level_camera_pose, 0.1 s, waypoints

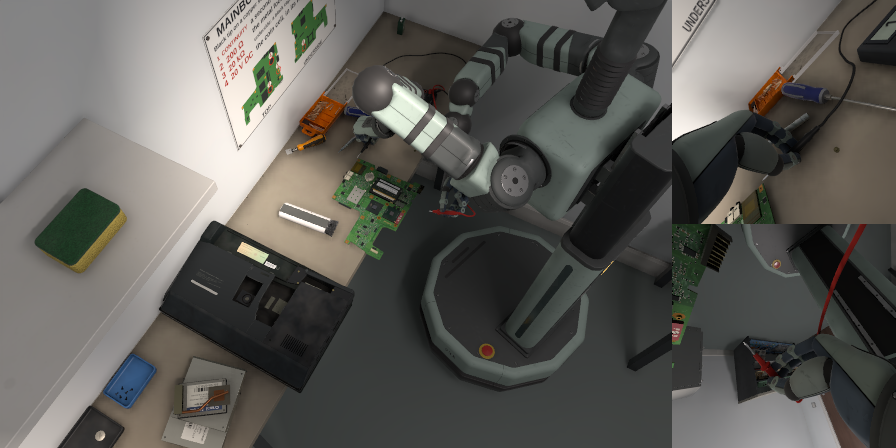R 217 1148 668, -48 12 -87, 68 68 -29, 5, tips 12 29 104, 20 46 105, 5 47 105, -8 35 47. L 45 1209 926, 4 100 7, 86 0 -51, 5, tips 12 -29 105, 20 -47 105, 5 -47 105, -9 -36 47. Base. Camera 1971, -3 87 49, 100 4 0
R554787417452512413568568471005t500500500i500500500m500500500r500500500 L511802482504600507586500449005t500500500i500500500m500500500r500500500 B500500500

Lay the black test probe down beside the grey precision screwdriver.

R554787417452513413568568472000t501511497i499496499m500494497r500499501 L511802482505600508586500449008t500501500i500499500m500499500
